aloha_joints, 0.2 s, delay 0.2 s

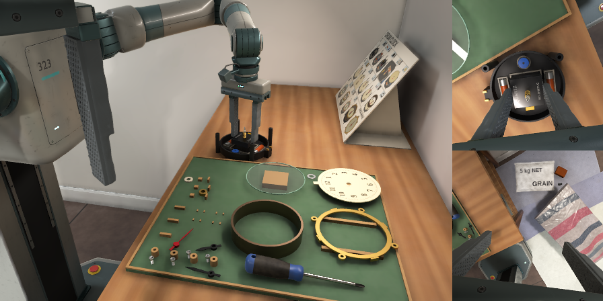R joints 151 71 -116 105 -63 116 -109, 427 -488 349, 0 0 -100, -58 -82 0, 128. L joints 100 54 -104 127 -88 82 -38, 479 256 51, 0 0 -100, -94 35 0, 55. Torso joints 618. Base. Camera 626 -665 508, -19 86 -48, 98 21 0
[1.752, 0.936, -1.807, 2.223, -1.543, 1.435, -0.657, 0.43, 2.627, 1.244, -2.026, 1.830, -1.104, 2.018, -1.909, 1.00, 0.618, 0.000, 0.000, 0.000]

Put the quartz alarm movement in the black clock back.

[1.720, 0.933, -1.828, 2.223, -1.589, 1.408, -0.649, 0.35, 2.628, 1.244, -2.026, 1.830, -1.104, 2.018, -1.909, 1.00, 0.618, 0.000, 0.000, 0.000]
